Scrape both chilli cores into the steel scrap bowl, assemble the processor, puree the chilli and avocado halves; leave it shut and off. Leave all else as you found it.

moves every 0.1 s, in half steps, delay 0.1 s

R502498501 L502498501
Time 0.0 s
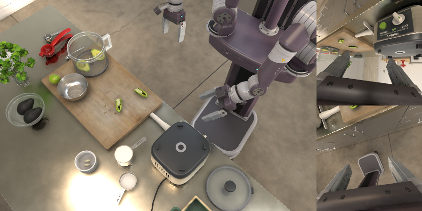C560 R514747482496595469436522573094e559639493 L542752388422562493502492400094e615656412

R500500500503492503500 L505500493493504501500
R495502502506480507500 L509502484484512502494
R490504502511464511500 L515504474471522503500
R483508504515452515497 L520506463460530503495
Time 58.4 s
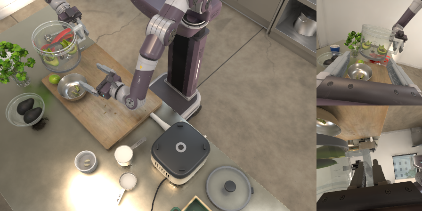C560 R415738475563541434570505571020e410654526 L427732418418507557557500582094e501678424

hold
hold
L503498499
hold
hold
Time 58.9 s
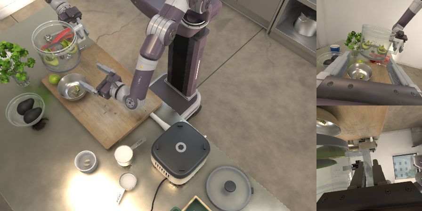C560 R415738475563541434571505571020e410654526 L427732417418507557557500582094e501678424

hold
B500502501
B499508502
B498517505
B496527508
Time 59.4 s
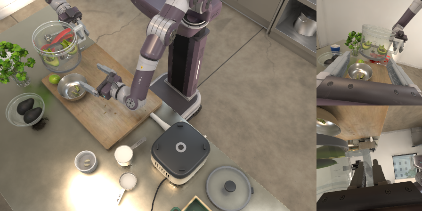C560 R415738474563541434570505571020e411654524 L428732417418507556557500582094e502678423

B495535511
R510494496495498507500 B494543513
B494550515
R502496501494500504500 B493556516
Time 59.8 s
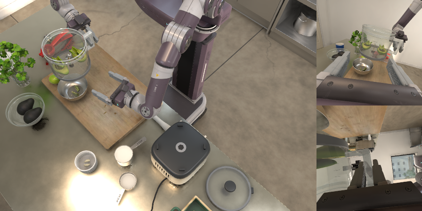C560 R429738462565541436568506573020e423654512 L444732405416507554554500584094e517678414

B492561518
R502496501 B490565520
R504494500496500505500 B490568521
B490570521
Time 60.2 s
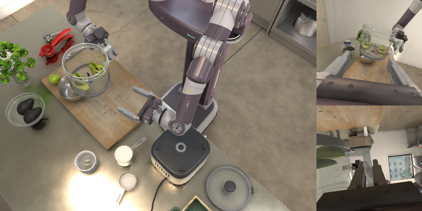C560 R453738442569540440564506577020e444655492 L470732386413507549550500587094e544678399

B490570521
B490570521
B491567520
B492564519
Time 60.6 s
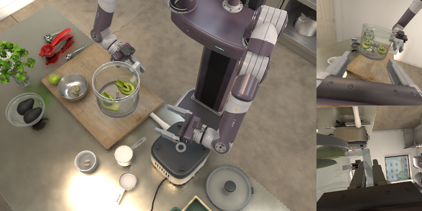C560 R484738420572541444559507581020e471654470 L505732365410506544544500590094e576678383

B492559518
B492553516
B493547514
B495540512
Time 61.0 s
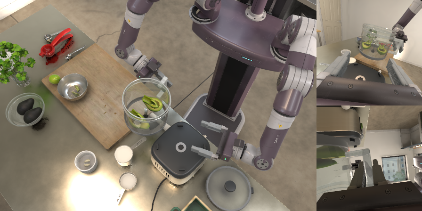C560 R511738403575541448554507584020e495655452 L535732349408506539539500592094e604678371

B496532510
R494498504 B497524507
B498514504
hold
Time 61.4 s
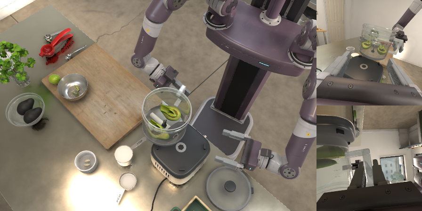C560 R526738394577541450552507585020e509655443 L552732341407506536536500593094e621678365

hold
hold
hold
hold
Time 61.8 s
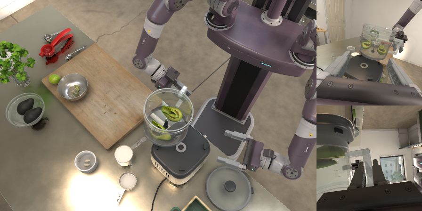C560 R526738394577540450552507585020e510655442 L552732341407507536536500593094e622678365

hold
hold
hold
hold
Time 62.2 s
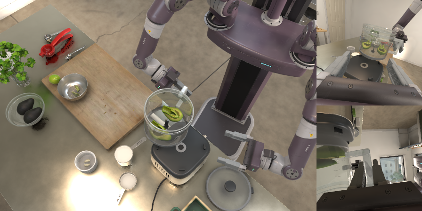C560 R527738394577541450552507585020e510655442 L553732341407506536536500593094e622678365

R496494490
R494490472
R492488458
R490486452
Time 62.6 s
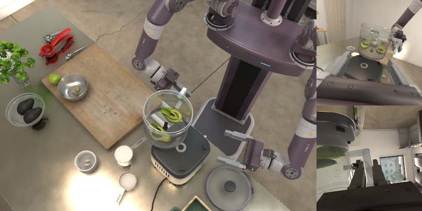C560 R526737391577541451551507586020e510655440 L552732341407507536536500593094e622678365

R491486459
R493488471494500504500
R497492486
R499494497
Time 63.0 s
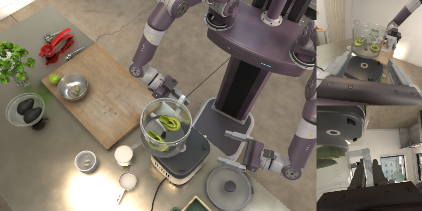C560 R524736382577541451551507586020e511657436 L552732341407507536536500593094e622678365

hold
hold
hold
R523504497
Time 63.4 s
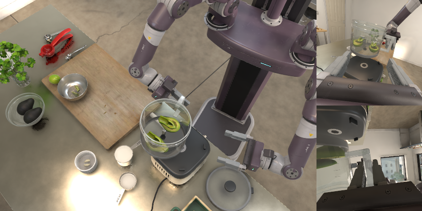C560 R523736381577541451551507586020e511657436 L552732341407507536536500593094e622678365

R547512491
R560516491
R558518490
R547524491
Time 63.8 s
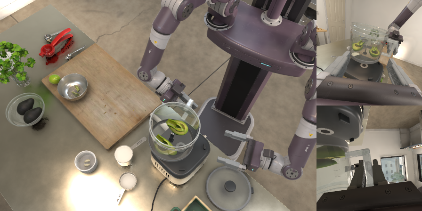C560 R533739379577541450551508586020e514657434 L552732341407507536536500593094e622678365

R535524495
R518514499
R506502502
hold
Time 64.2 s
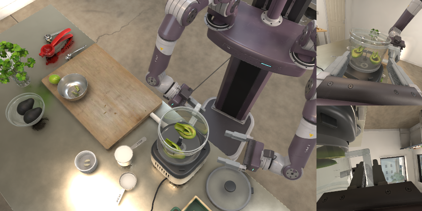C560 R539744378577541451551507586020e517660430 L552732341407507536536500593094e622678365

hold
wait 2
R505496498499500497500
R511496494502500494500
R510502496502500496500
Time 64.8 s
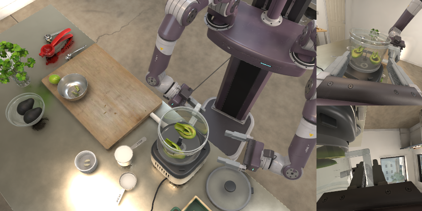C560 R539744377577540451551506586020e517660430 L552732341407507536536500593094e622678365

R507508499
R504512502
R501512503497500503500
R498510504497500501500
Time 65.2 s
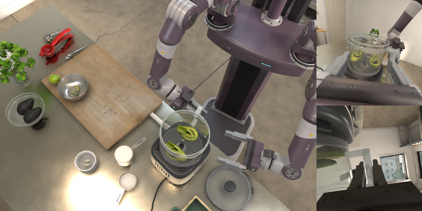C560 R541746376579539452551502586020e517662428 L552732341407507536536500593094e622678365

R498508504497500501500
R499504502
R503500503499500502500
hold
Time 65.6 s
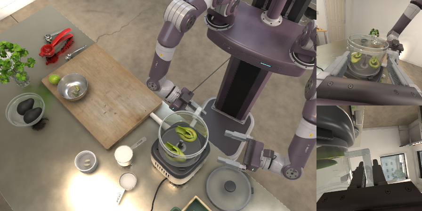C560 R541748377579538452551502586020e516665428 L552732341407507536536500593094e622678365

R502500501
hold
hold
R504500500498500499500
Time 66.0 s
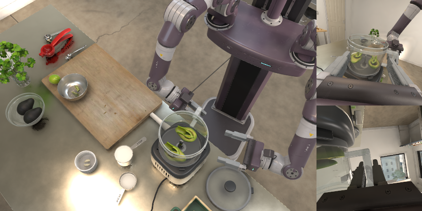C560 R541748377579538452552502586020e516665428 L552732341407507536536500593094e622678365

R507500499496500498500
hold
hold
R504500502
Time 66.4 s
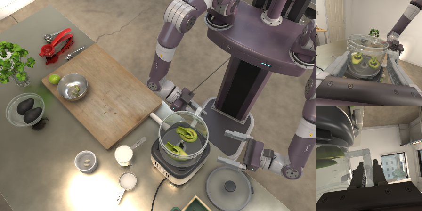C560 R541748376579537452552501585021e516665427 L552732341407507536536500593094e622678365

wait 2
R503502503
R501506503
R501508503
hold
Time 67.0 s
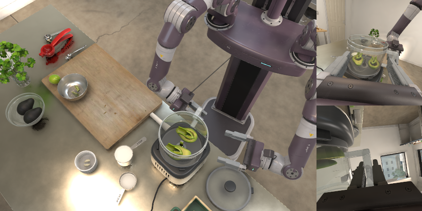C560 R541748376579537452552501585020e516665427 L553732341407507536536500593094e622678365

R507506499496506500500
R517504490496516500500
R523504481496526500500
R526504480496528500500
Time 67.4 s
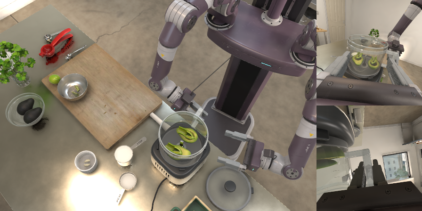C560 R543748374575537445559501581020e519664427 L552732341407507536536500593094e622678365

R524504480497528501500
R524504480497526501500
R522504479497526501500
R523504477499528502500
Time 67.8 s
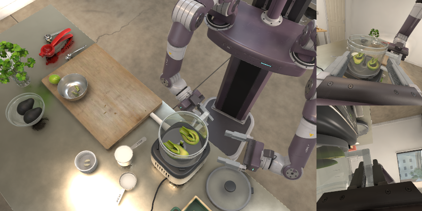C560 R547748369563536431573502568020e523662426 L552732341407507536536500593094e622678365

R521506476499528502500
R521506476500528500500
R517506481500522500500
hold
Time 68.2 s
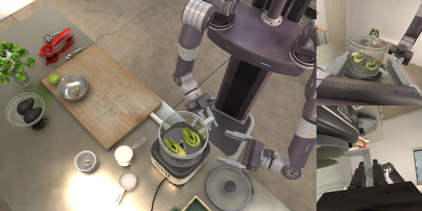C560 R550748363545535418587502549021e532660423 L552732341407507536536500593094e622678365

R510506502
hold
hold
R506508502502500501515
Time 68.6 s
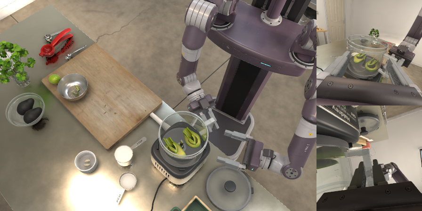C560 R550748362544535417588502547021e532660423 L552732341407507536536500593094e622678365

R500506504
R497498501497500501500
R495496507
R486490524
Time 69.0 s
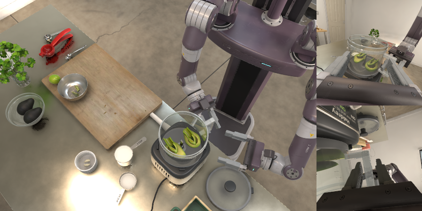C560 R550749362544536418588502548036e532661423 L553732341407506536536500593094e622678365

R478482543
R473478554
R467482558502500501503
R452496562507496505500
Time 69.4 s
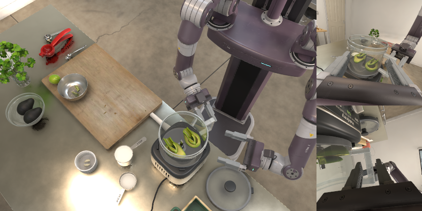C560 R546746370544536417588502548036e528658428 L552732341407506536536500593094e622678365

R436514564512492507500
R417530565517488511500
R403540561521486513505
R394548556524486514500
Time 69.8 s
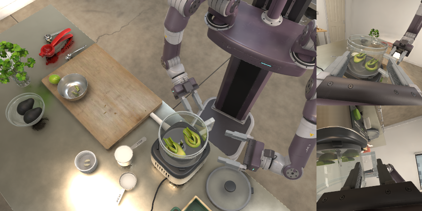C560 R533748383546544423585503552039e517656438 L553732341407506536536500593094e622678365

R393554548524488516503
R397564544524488516500
R403572540524486516500
R410578538524486516500
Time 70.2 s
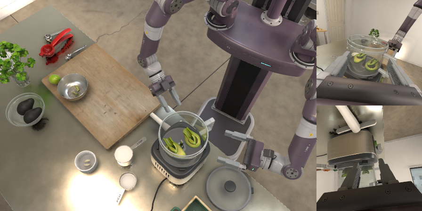C560 R511760394547561436579502561047e505661444 L552732341407507536536500593094e622678365

R422580537522488516500
R443570533518492514500
R463554526512494512500
R483530515508496508500
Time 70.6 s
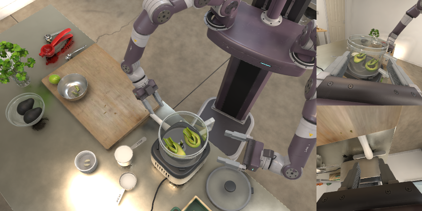C560 R494776401546574450573500568047e497673445 L552732341407507536536500593094e622678365

hold
R500500500
hold
hold
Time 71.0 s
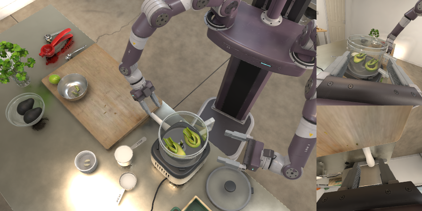C560 R491780403545577454572500569047e496676445 L552732341407507536536500593094e622678365

hold
R507522494503500503493
R512544488505498504489
R512550488505498504500
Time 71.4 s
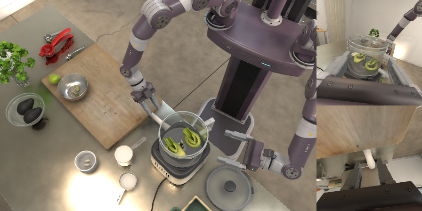C560 R492784402544578455572500570036e497677444 L552732341407507536536500593094e622678365

R508544490504498506500
R507538494
R507532499
R504518500
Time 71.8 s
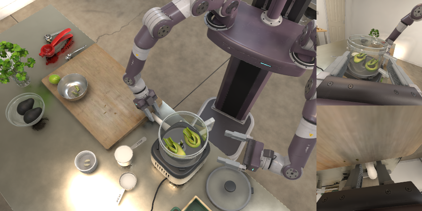C560 R493793399542580457571500571036e497685441 L552732341407507536536500593094e622678365

hold
hold
R500498500500500500464
hold
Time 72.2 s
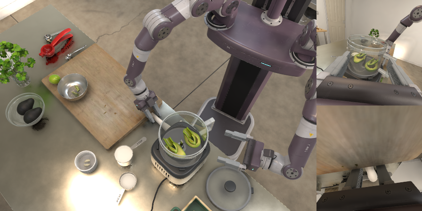C560 R494795399542580457571500571035e497687440 L552732341407507536536500593094e622678365

hold
hold
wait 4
R503476503
R500452504
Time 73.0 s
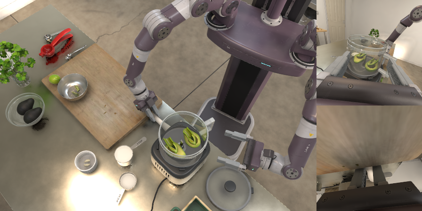C560 R494794399542580457571500571021e497687440 L552732341407507536536500593094e622678365

R494440510
R484436517501502498500
R474424526499506491500
R474416526497512477500
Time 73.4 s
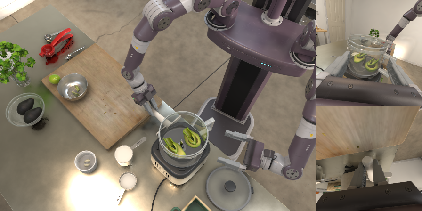C560 R491782402542580457572499569021e497677442 L553732341407506536536500593094e622678365

R490418509495522461500
R505422487494530448500
R515424474494534441500
R519422471493536439500
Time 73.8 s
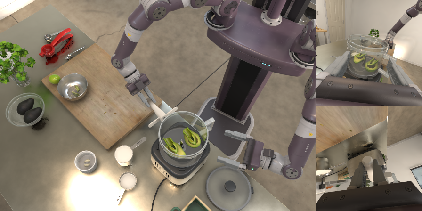C560 R490765402555564446580478556021e495672449 L552732341407507536536500593094e622678365

R519420469493536439500
R518418466493536439500
R519418465493536439500
R520418463491536438500
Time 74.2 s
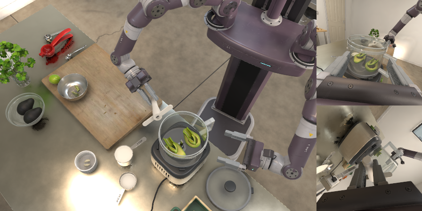C560 R493749395560536428576445536021e494671451 L552732341407507536536500593094e622678365

R519416460491538438500
R519416460493536439500
R519420460492536440500
R520422458492536440500
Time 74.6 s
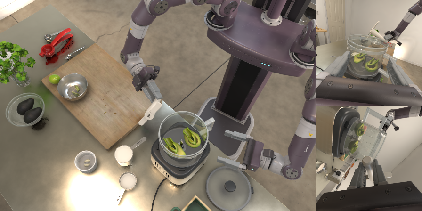C560 R497732386547508412552417521021e496666450 L552732341407507536536500593094e622678365

R520422458492536440500
R521424459492536440500
R521430459492536440500
R521432459492536440500
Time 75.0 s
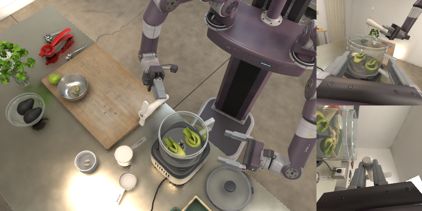C560 R501716377521488403517403515021e504658444 L552732341407507536536500593094e622678365

R523436462492536440500
R522440464494536441500
R522446464493536443500
R521450465493538443500
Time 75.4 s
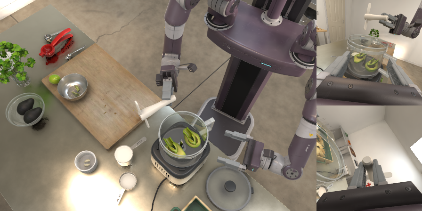C560 R505703368487483402478405520021e519647436 L552732341407507536536500593094e622678365

R522454468494538441500
R523458471492538440500
R522464472492538440500
R522472472494536441500
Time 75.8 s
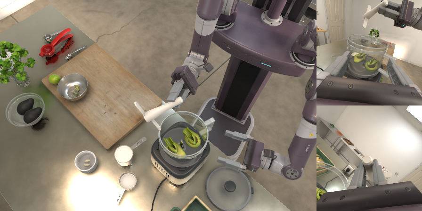C560 R509694360455491411447423535021e541635432 L553732341407506536536500593094e622678365

R523478475494536441500
R522484479493536439500
R523490481493536439500
R522496483494536441500
